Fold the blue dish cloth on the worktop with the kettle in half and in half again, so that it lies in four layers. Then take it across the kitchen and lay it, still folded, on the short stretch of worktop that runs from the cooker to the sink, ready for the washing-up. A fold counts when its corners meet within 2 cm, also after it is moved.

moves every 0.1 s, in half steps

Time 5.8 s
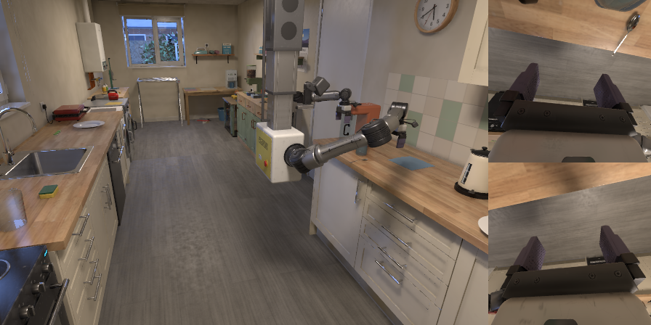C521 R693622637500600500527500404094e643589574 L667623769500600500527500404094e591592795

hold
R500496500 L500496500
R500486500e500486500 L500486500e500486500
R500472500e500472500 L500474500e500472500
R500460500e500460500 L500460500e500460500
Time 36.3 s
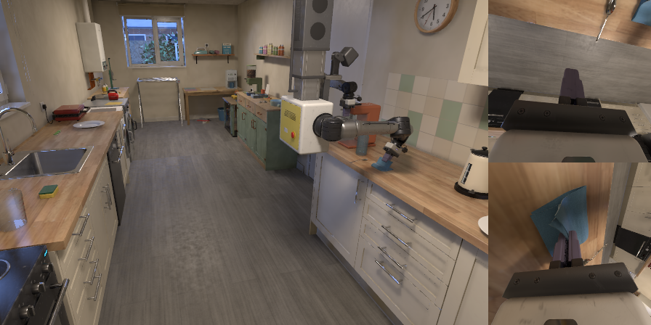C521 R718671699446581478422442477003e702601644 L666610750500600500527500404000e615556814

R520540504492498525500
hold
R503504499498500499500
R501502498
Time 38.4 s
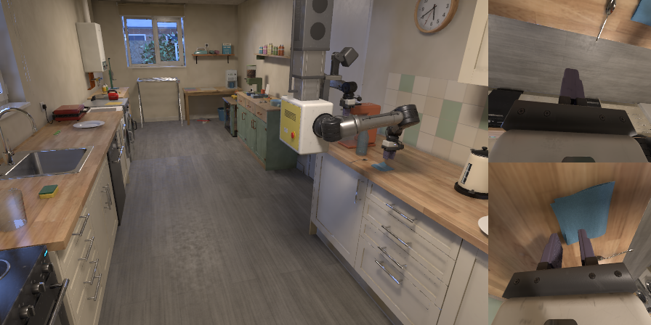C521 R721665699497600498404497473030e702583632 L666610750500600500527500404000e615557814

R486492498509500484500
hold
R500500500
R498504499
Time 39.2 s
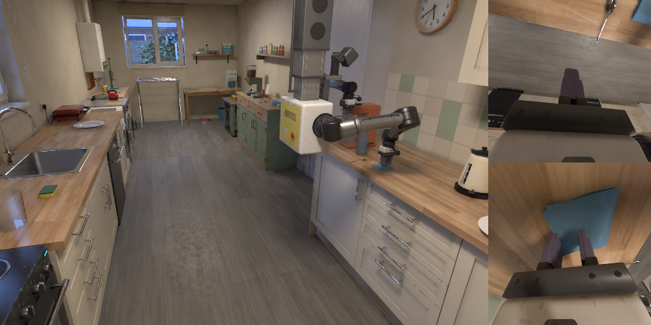C521 R719674699500600500404500473030e703586630 L665610750500600500527500404000e615557814

R500530500
R500528500
R500518500
hold
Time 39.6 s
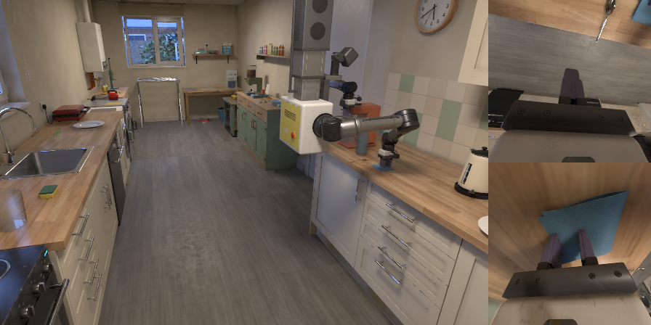C521 R719678699500600500404500473030e703589631 L666610750500600500527500404000e615556814

hold
R498504499
R496504499
R475504494
R450504486
R433504480e501496479
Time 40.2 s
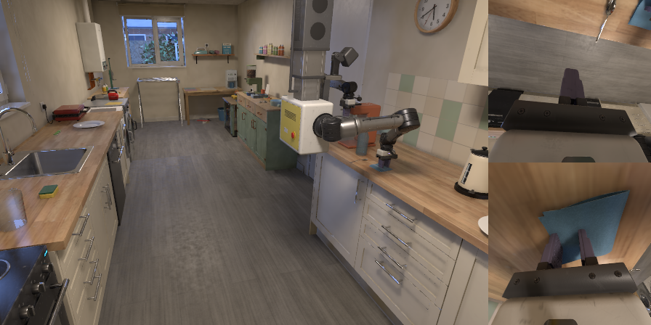C521 R715678698501600500404501473030e703588630 L666610750500600500527500404000e615557814

R429504479e501504471
R428504481e501502479
R428504481e499494489
R428504481e499490491
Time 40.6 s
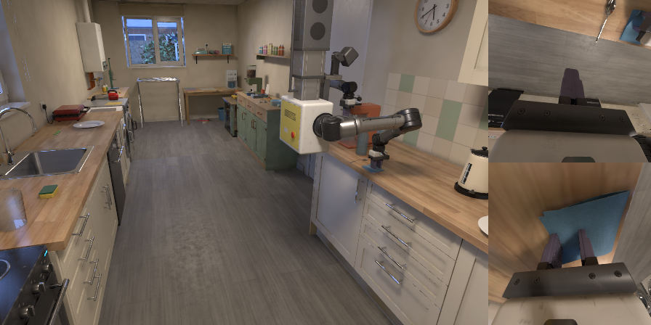C521 R701678694501600500404501473030e703587626 L666610750500600500527500404000e615556814

R432504482e499494497
R454504487
R479504493
hold
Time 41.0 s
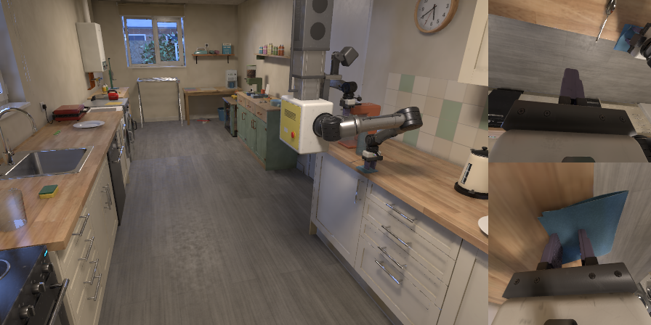C521 R692678692501600500404501473030e703585625 L666610750500600500527500404000e615556814

hold
R496472499
R494442498500500500507
R489428496503500492500
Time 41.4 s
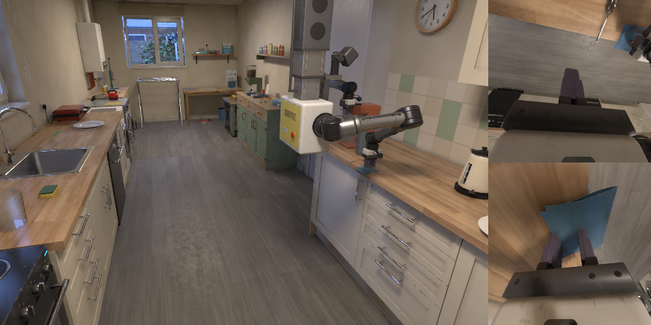C521 R692673691501600500404501473030e702582624 L665610750500600500527500404000e615556814

R475440492504500482525
R450464486507500466500
R430490481512500451538
R425506479514500444500
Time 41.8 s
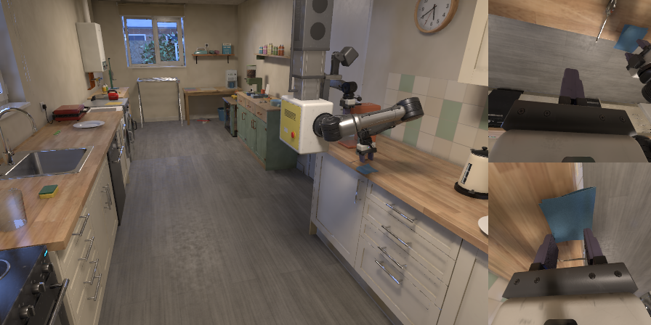C521 R683665688523597505406523473050e700573625 L666610750500600500527500404000e615556814

R432514484517500440500
R456526492517500440500e507564599
R476538496517500440500e502586608
R492544499517500440500e492602609
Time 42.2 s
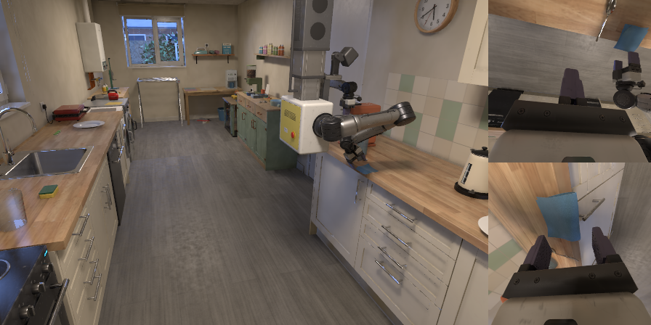C521 R673670686560578516425562478070e701585644 L666610750500600500527500404000e615556814

R497544501516500444500e485604596
R511540506512500458500
R525534506507500473500
R539526509
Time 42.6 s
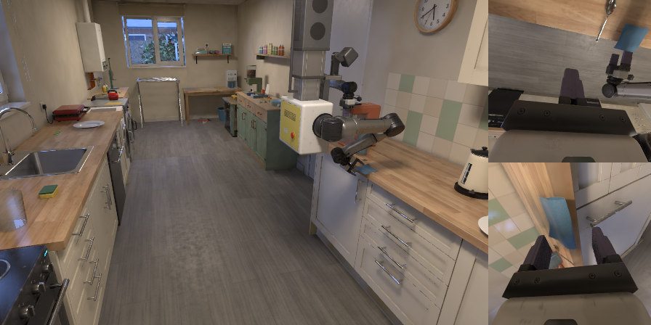C521 R674678687581555523447584485070e698601658 L665610750500600500527500404000e615557814

R545522511501502496500
R549518512
R545516511500500500500
R529510507
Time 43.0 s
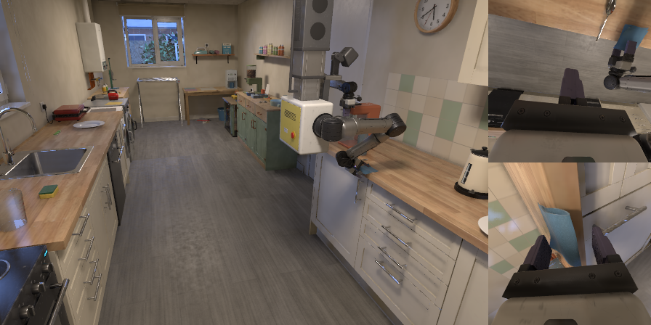C521 R684682689582553523449585486070e699600655 L666610750500600500527500404000e615557814

hold
hold
hold
R496490499500500500485
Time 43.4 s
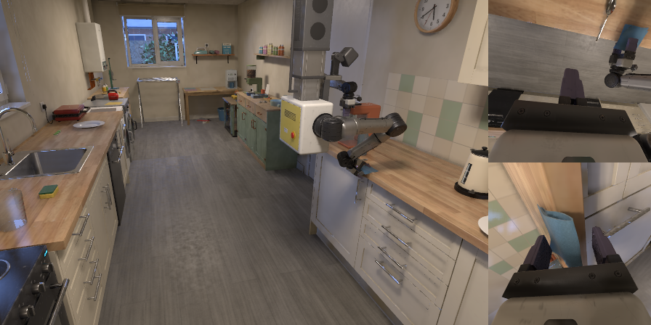C521 R685683689582553523449585486070e699600654 L666610750500600500527500404000e615557814

R491478497500500500470e499482504
R489472496
R488474498500500500460
R488478498500500500462
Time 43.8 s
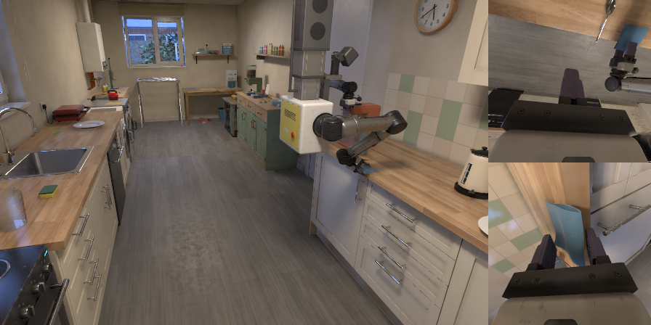C521 R683678689582553523449585486047e699597655 L666610750500600500527500404000e615556814

R487480496
hold
R496496499
hold
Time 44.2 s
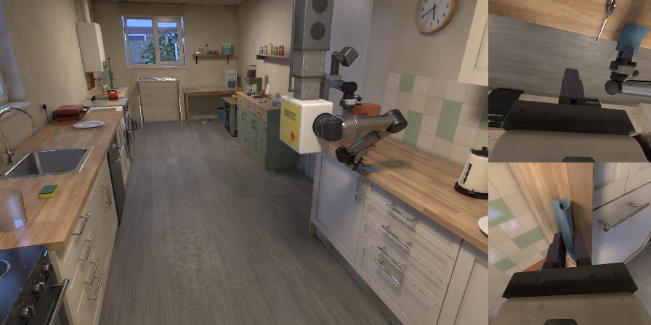C521 R681675688582553523449585486018e699595655 L666610750500600500527500404000e615556814

hold
hold
R500500500500500500497
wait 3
R500500500500500500497
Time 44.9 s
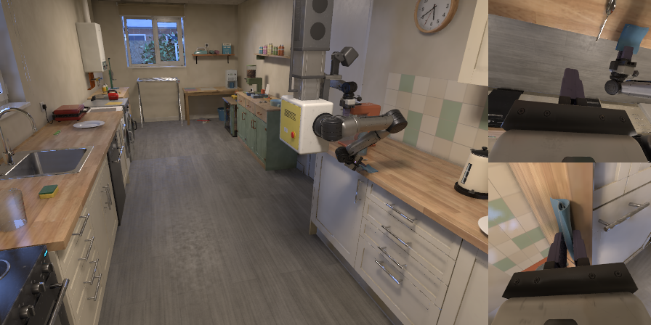C521 R681675688582553523449585486015e699595655 L666610750500600500527500404000e615556814

hold
R500500500500500500497
hold
R500500500500500500497
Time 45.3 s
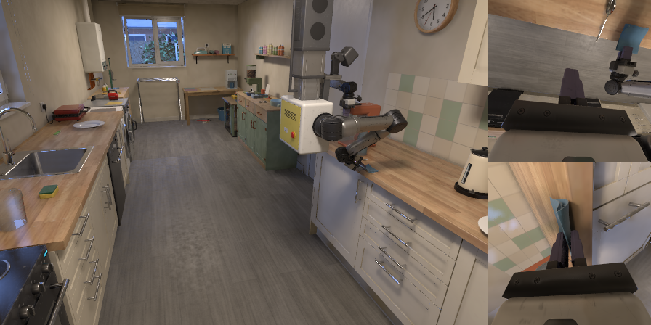C521 R681675688582553523449585486009e699595655 L666610750500600500527500404000e615556814

hold
hold
hold
R517472499492500523500
R528444497487502546500e514390393
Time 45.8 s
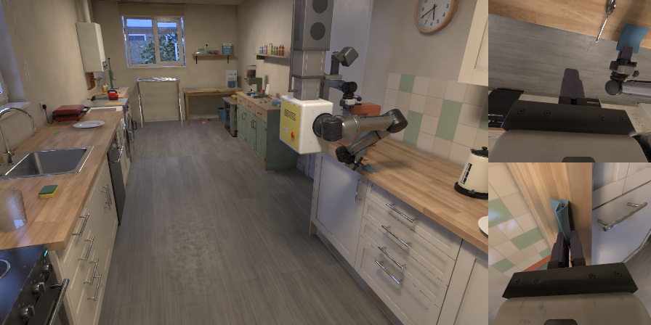C521 R682674688579558522444582484007e700592652 L665610751500600500527500404000e615556814

R533424490483502558500e512398342
R521428482484500560500e499422337
R512430470484498560500e481420359
R507432460485498558500e467416382
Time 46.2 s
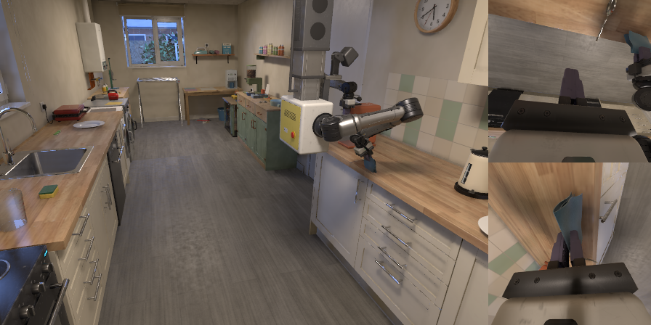C521 R687661686553584514419555477007e700572622 L665610750500600500527500404000e615556814

R504438449486500554500e461432395
R503446440488500551500e462454399
R507456427491500541500
R509464416492500531500e466514379
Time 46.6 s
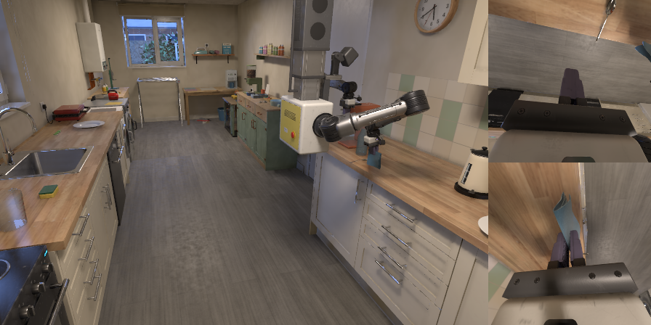C521 R688647673516599505405517473007e692562600 L666610750500600500527500404000e615556814

R509472408491500527500e465534383
R510476413492500525500e461526401
R508484444495500515500e471510440
Re490504480
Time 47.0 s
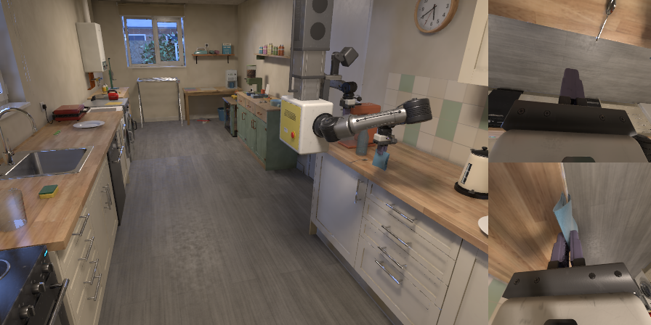C521 R690642657501600501404501473007e685567580 L666610750500600500527500404000e615556814

hold
hold
hold
hold
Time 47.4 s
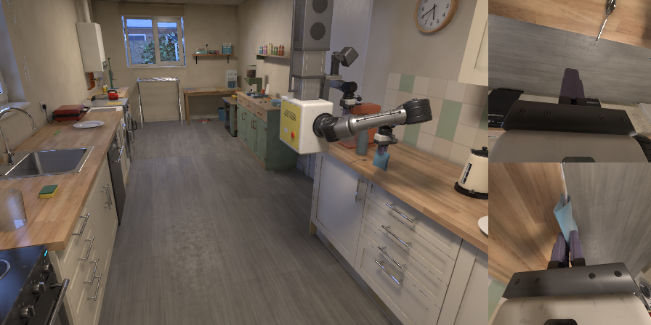C521 R690642656500600500404500473007e685567580 L666610750500600500527500404000e615556814

hold
hold
hold
hold
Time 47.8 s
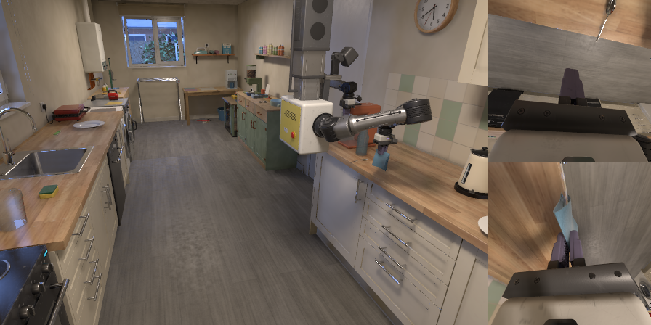C521 R690642656500600500404500473007e685567580 L666610750500600500527500404000e615556814

hold
hold
hold
hold
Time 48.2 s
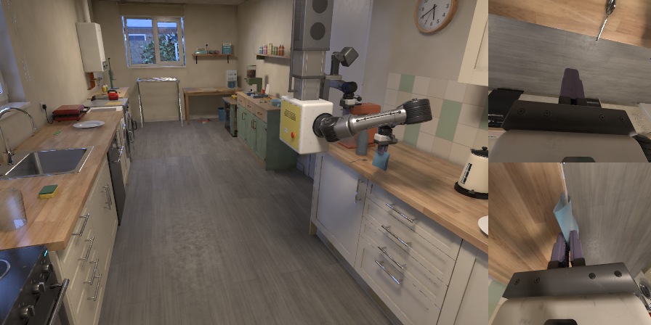C521 R690642656500600500404500473007e685567580 L666610750500600500527500404000e615556814

hold
hold
B499500499
B499500496
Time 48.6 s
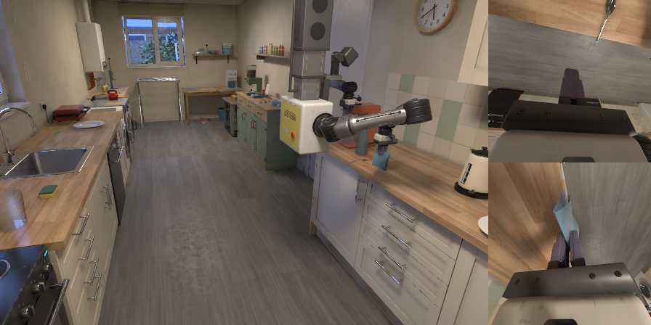C521 R690642656500600500404500473007e685567580 L666610750500600500527500404000e615556814

B500500493
B500500489
B500500485
B500500480
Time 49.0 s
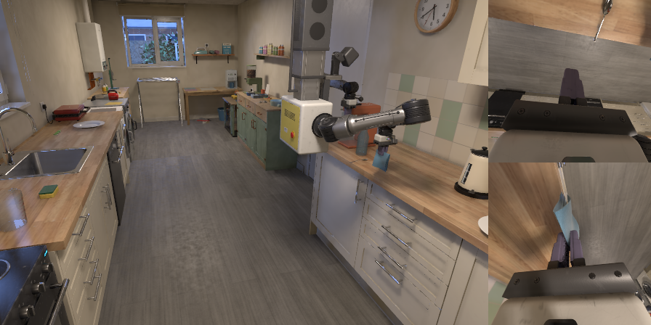C521 R690642654500600500403500475007e682567577 L667610748500600500525500403000e619556813

B499500476
B499500473
B498500469
B497500466
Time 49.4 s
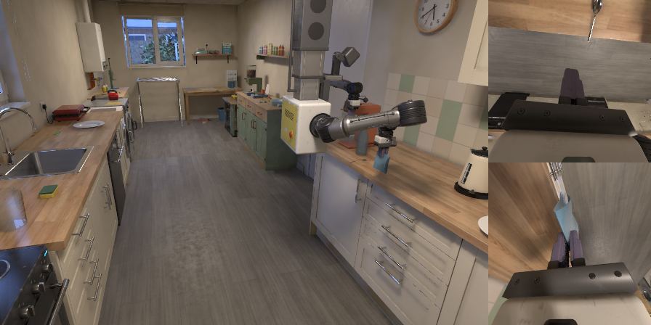C521 R687642645500600500401500483007e674567570 L672610741500600500517500401000e628556810

B496499462
B495499458
B494499455
B493499452
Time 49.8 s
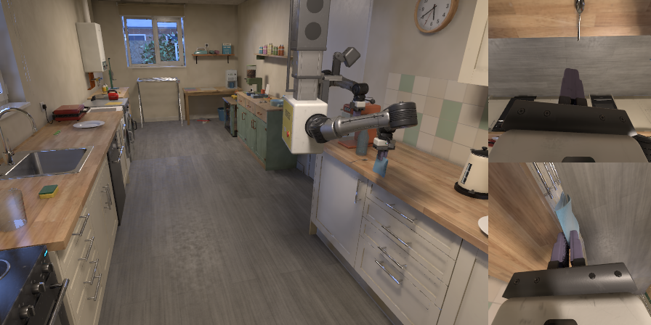C521 R680642632500600500400500495007e658567559 L677610730500600500505500400000e642556803

B491498448
B489497444
B487496442
B485495439
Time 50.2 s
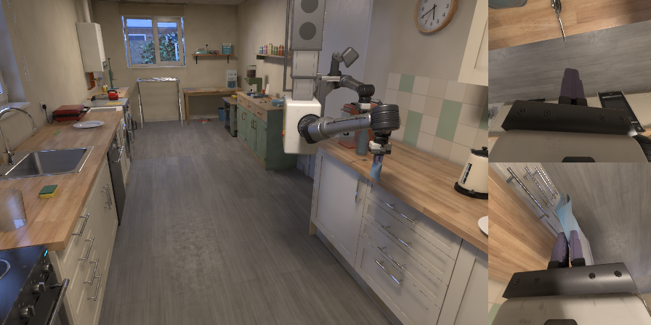C521 R667642616500600500401500511007e634567548 L679610713500600500490500401000e656556791

B483493436
B481491433
B479489430
B477487428
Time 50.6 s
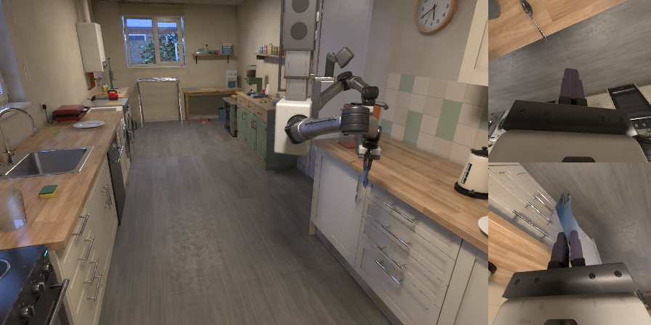C521 R646642598500600500404500529007e600567537 L676610691500600500471500404000e668556772

R498500499 B475484426
B473481423
B472478421
B471474419
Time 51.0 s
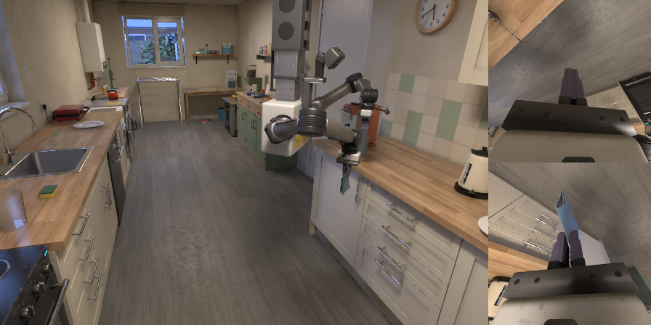C521 R614642580500600500413500550007e556567530 L664610664500600500451500413000e674556745

B470470417
B470466415
B470462414
B471458413
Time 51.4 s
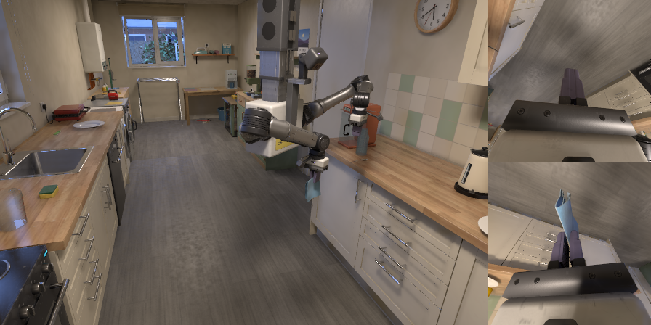C521 R573642564500600500428500569007e504567529 L641610633500600500431500427000e670556709

B473454411
B475450410
B477447409
B480444408
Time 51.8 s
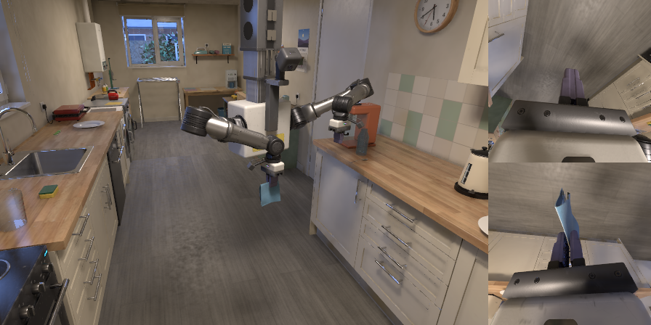C521 R530642553500600500445500583007e449567537 L612610606500600500417500445000e655556668

B483442407
B487440407
B491439407
B495438407
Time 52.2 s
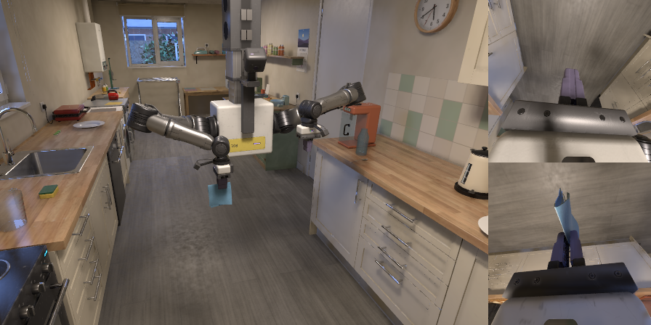C521 R477642548500600500469500595007e394567552 L570610577500600500405500469000e627556625

B500438407
B504439407
B507440408
B511442409
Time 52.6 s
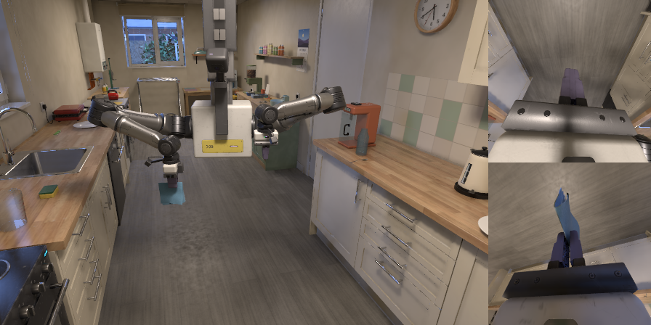C521 R424642550500600500495500600007e346567576 L522610553500600500400500495000e590556583

B515445409
B517448409
B520451410
B522455412
